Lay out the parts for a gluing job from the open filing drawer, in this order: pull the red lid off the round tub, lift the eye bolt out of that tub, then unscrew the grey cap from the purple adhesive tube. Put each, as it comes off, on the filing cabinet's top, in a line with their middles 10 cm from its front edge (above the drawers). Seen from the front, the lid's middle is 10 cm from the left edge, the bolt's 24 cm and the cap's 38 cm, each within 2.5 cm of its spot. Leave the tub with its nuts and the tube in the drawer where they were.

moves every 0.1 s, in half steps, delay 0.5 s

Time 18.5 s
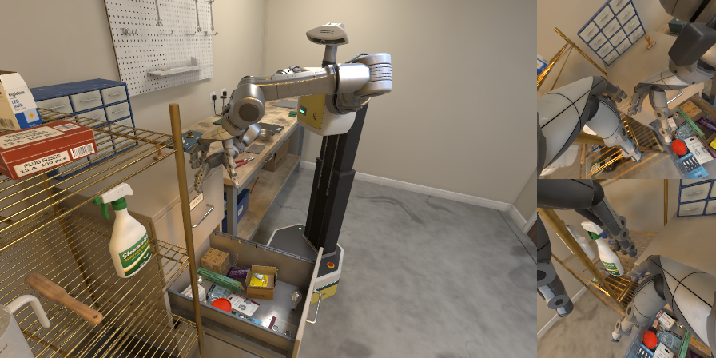C529 R467610432511566425401514498104t509490633i525612635m506613635r489613631e488559556 L467591429500600498592500462104t509510633i525388635m506387635r489387631e573522440

hold
hold
R507494503497498499500
R531490489490490499500
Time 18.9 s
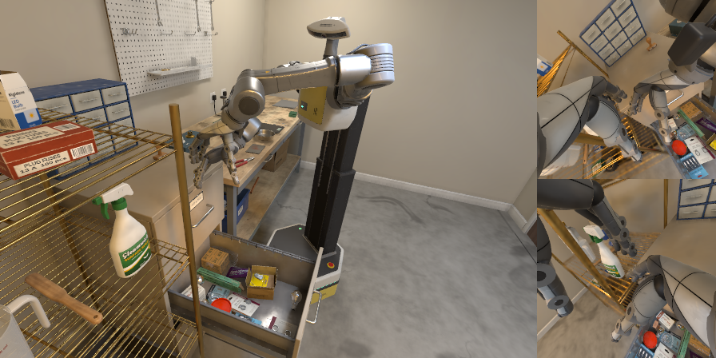C529 R467607432511566425401514498104t509490633i525612635m506613635r489613631e488555556 L467588429500600498592500462104t509510633i525388635m506387635r489387631e572517440

R557486474482480498500
R577488471480474499500
R579494475481470500500
R582502482482470502500
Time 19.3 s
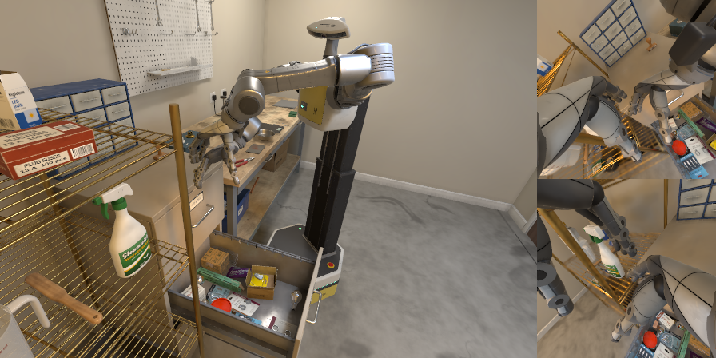C529 R467607432511566425401514498104t509490633i525612635m506613635r489613631e488554556 L467587429500600498592500462104t509510633i525388635m506387635r489387631e572516440

R581510488483468504500
R582522497487468506500
R582536504489468505500
R585534509490470499500
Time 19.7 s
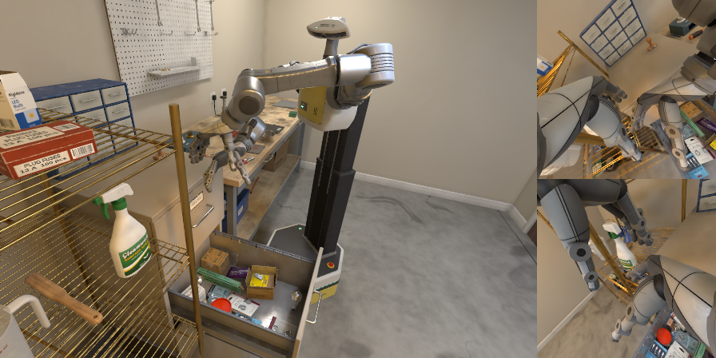C529 R479605426522557421403514483104t509490633i525612635m506613635r489613631e488556556 L467587429500600498592500462104t509510633i525388635m506387635r489387631e572516440

R583524510489476490500
R574498507488484482500
R562476503487492473500
R556458502488496467500e507504496
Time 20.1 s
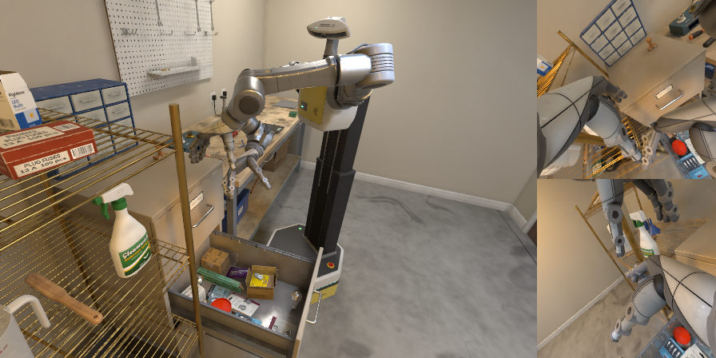C529 R493607423536550422408509463104t509490633i525612635m506613635r489613631e488560556 L467587429500600498592500462104t509510633i525388635m506387635r489387631e572516440

R553452501488498467500e508488490
R556444502488498467500e506482491
R557440503488498467500e506488491
R558438508490496466500e502486496
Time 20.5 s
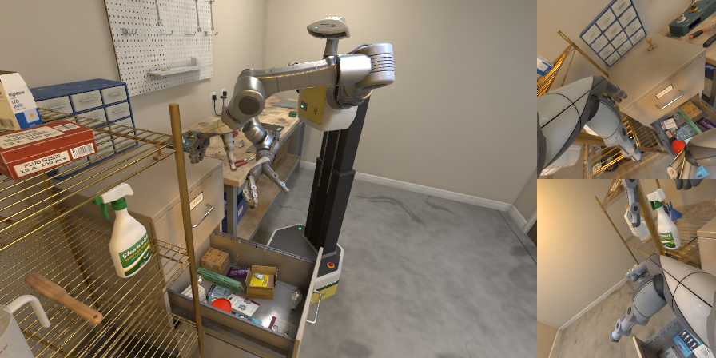C529 R511610423553540425416512447104t509490633i525612635m506613635r489613631e489567558 L467587429500600498592500462104t509510633i525388635m506387635r489387631e572516440

R558438512490494466500e501484497
R554442517490494466500e499488496
R552446521490496466500e497494499
R546450523490496466500e497502502
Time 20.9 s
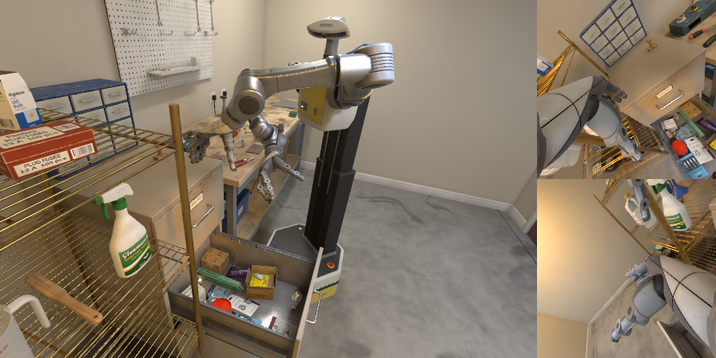C529 R522600423561520424421526444104t509490633i525612635m506613635r489613631e489567557 L467587429500600498592500462104t509510633i525388635m506387635r489387631e572516440

R541450526491496468500e493502507
R532452527491496468500e493506507
R527450530491496465500e491510508
R518448531491498465500e489514512
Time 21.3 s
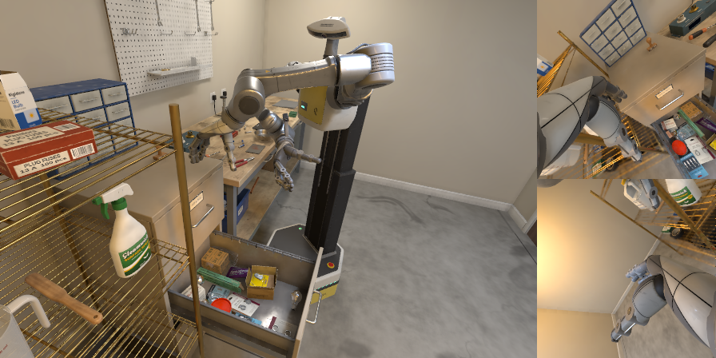C529 R534587424566500425431540439104t509490633i525612635m506613635r489613631e488566557 L467587429500600498592500462104t509510633i525388635m506387635r489387631e572516440

R512448533490498466500e487514513
R504448536490498466500e485516517
R502450539490498466500e487530520
R496452545490500466500
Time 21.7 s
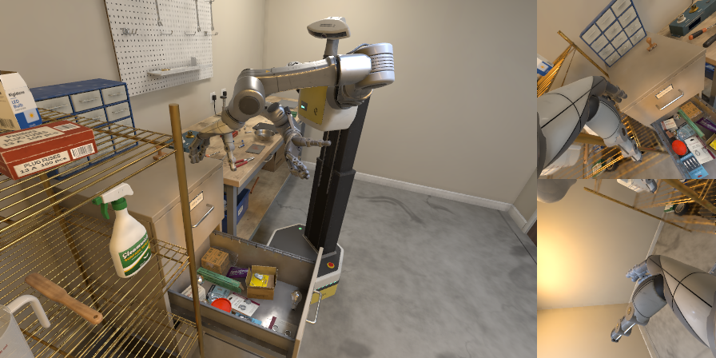C529 R541576429565480427443551435104t509490633i525612635m506613635r489613631e486567559 L467587429500600498592500462104t509510633i525388635m506387635r489387631e572516440

R491456549490500466500
R486460555490498466500
R480462561488498467500
R476472566488498467500
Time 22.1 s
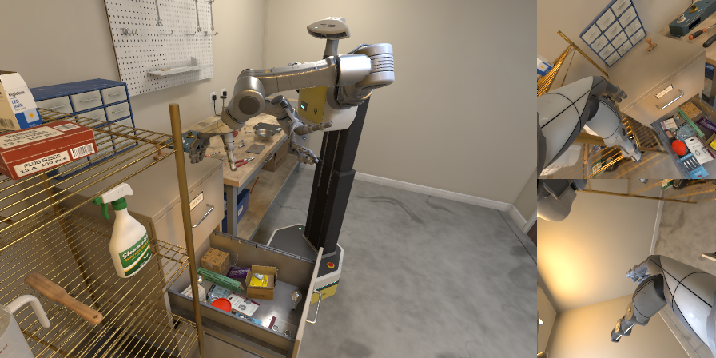C529 R542565435559460429458560432104t509490633i525612635m506613635r489613631e483571563 L467587429500600498592500462104t509510633i525388635m506387635r489387631e572516440

R475484564489500469500
R483494544493500478500
hold
R503498505
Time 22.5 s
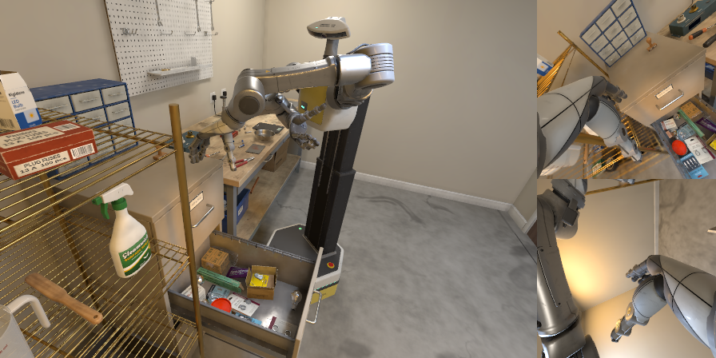C529 R539556445547443433473564428104t509490633i525612635m506613635r489613631e481583569 L467587429500600498592500462104t509510633i525388635m506387635r489387631e572516440

hold
R502500506499500503500
R501502521495506510500e524542511
R502506537489514519500e555586522
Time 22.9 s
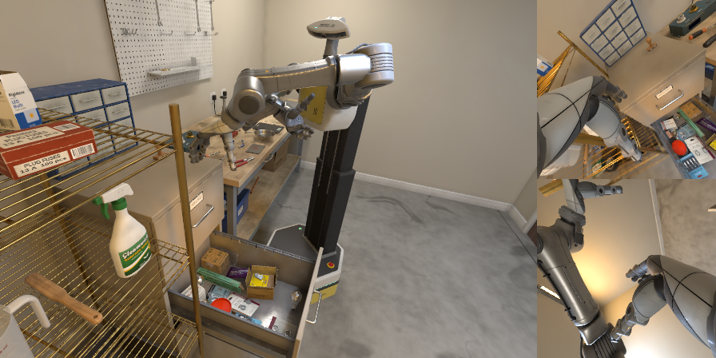C529 R534553456536432436485564424104t509490633i525612635m506613635r489613631e482597578 L467587429500600498592500462104t509510633i525388635m506387635r489387631e572516440

R495510544488520522500e572600530
R486512540489522524500e568588532
R476516537494522523500e566576531
R470516539495522522500e562568533
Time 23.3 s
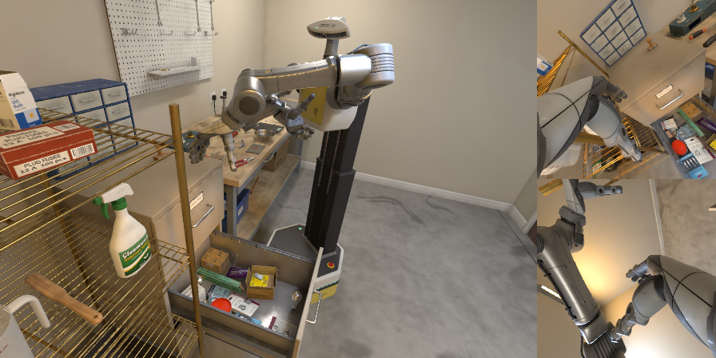C529 R534553456537432436484563424104t509490633i525612635m506613635r489613631e482598578 L467587429500600498592500462104t509510633i525388635m506387635r489387631e572516440

R471514557492518510500e560566544
R477510577485512495500e557566558
R481504591481508486500e553562566
R484502596479506483500e550556570
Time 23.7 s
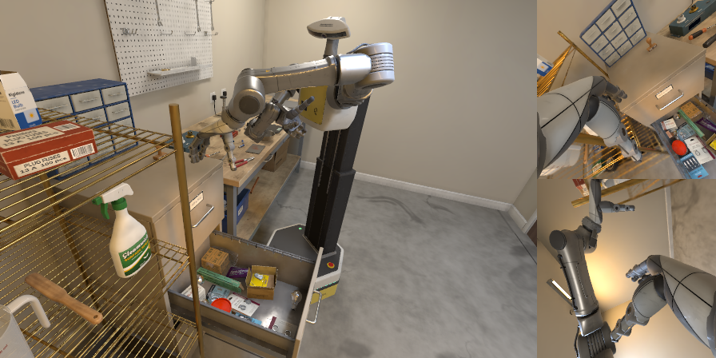C529 R532556463539434436464553424104t509490633i525612635m506613635r489613631e494616584 L467587429499600498592500462104t509510633i525388635m506387635r489387631e572516440

R487504597479506483500e551550571
R487510594481506482500e554546572
R487516594482506483500e559542576
R489520596484506482500
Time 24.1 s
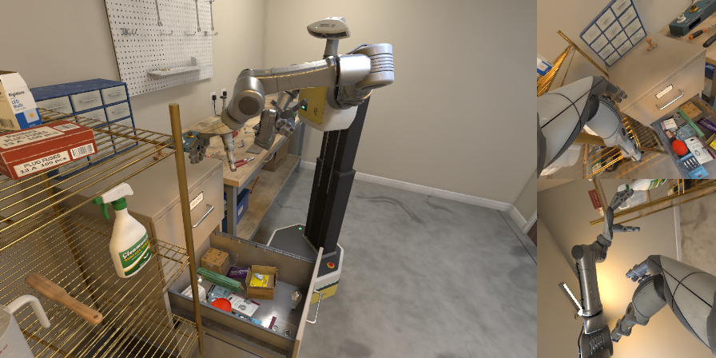C529 R526559475534432435453547425104t509490633i525612635m506613635r489613631e507630593 L467587429500600498592500462104t509510633i525388635m506387635r489387631e572516440

R489526596485508481500e582536578
R491528589488508482500e590528572
R497518557492506488500e560516544
R501506523
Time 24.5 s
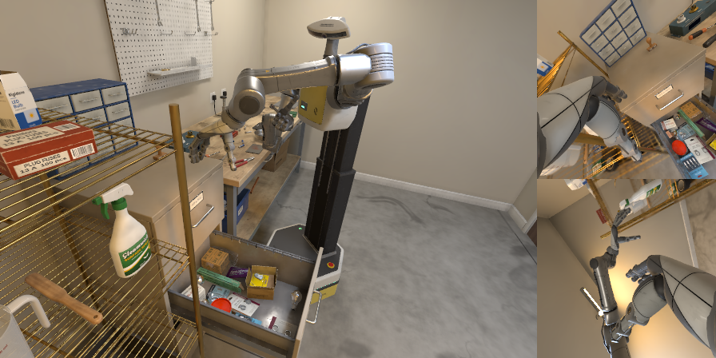C529 R522560495522421443455543422104t509490633i525612635m506613635r489613631e518641608 L467587429500600498592500462104t509510633i525388635m506387635r489387631e572516440

hold
hold
hold
hold
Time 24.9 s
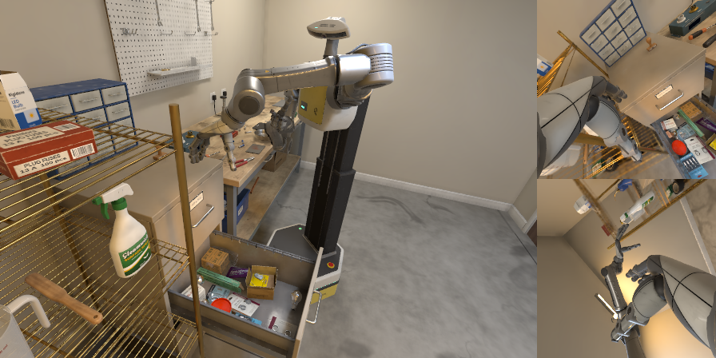C529 R519565513509415449455543421104t509490633i525612635m506613635r489613631e535649624 L467587429500600498592500462104t509510633i525388635m506387635r489387631e572517440

R503500505 L503496505
R502506503e498506497 L502504503e494512499
R499516503e499516496 L502516503e494522499
R499524503e498528494 L499526503e494532499
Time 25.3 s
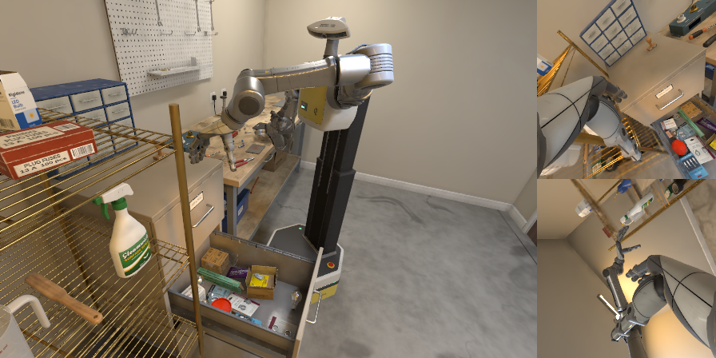C529 R519565513508414449455542421104t509490633i525612635m506613635r489613631e538649627 L467588429500600498592500462104t509510633i525388635m506387635r489387631e572517440

R499534503e497536495 L499532503e496540501
R502540503e496542498 L501538504e496546501
R502548503e497544502 L503546505e494550499
R502552503e494544506 L502552503e494550499
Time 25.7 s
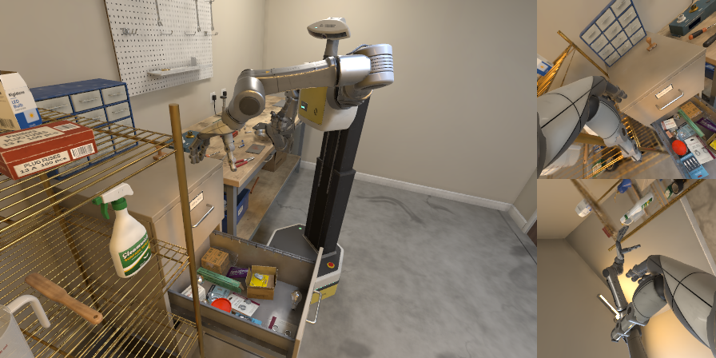C529 R519566514508414450455542421104t509490633i525612635m506613635r489613631e538649627 L467588429500600498592500462104t509510633i525388635m506387635r489387631e572517440

R502548503e495542503 L502548503e493548500
R501542504e496542498 L502542503e493546500
R501540504e498544497 L502538503e496546501
R501542502e498544497 L502540503e496548501
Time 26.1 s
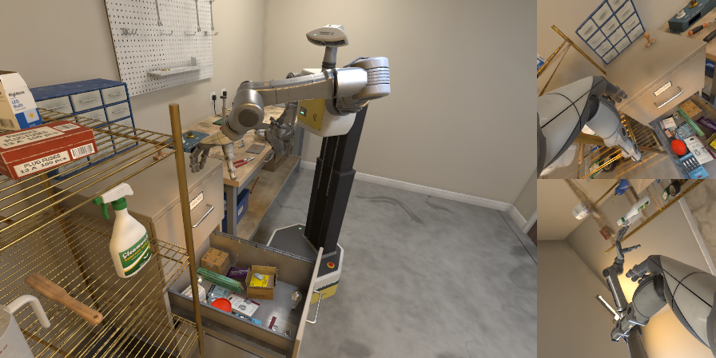C529 R519574513508414450455542421104t509490633i525612635m506613635r489613631e538656627 L467596429500600498592500462104t509510633i525388635m506387635r489387631e572524440

R501542502e496542498 L502540503e494548499
R502540503e496542498 L502540503e494546499
R501540504e498542497 L501538504e494546502
R502542503e498544497 L501540504e494546502
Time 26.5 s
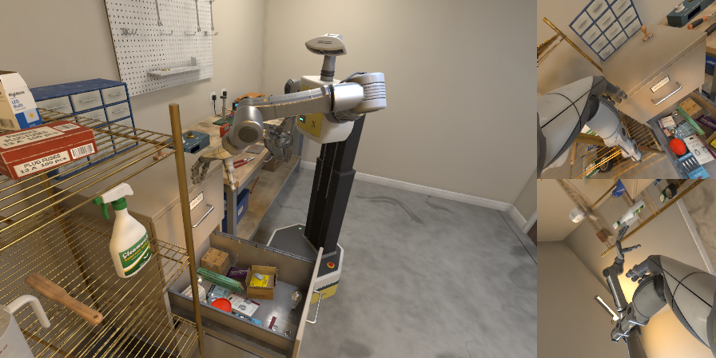C529 R519584514508414450455542421104t509490633i525612635m506613635r489613631e537665628 L467606429500600498592500462104t509510633i525388635m506387635r489387631e572534440

R502542503e498544497 L501540504e494548502
R502542503e496544498 L502544503e496548501
R499540503e496544498 L502542503e496548501
R499544503e496544498 L501542502e496548501
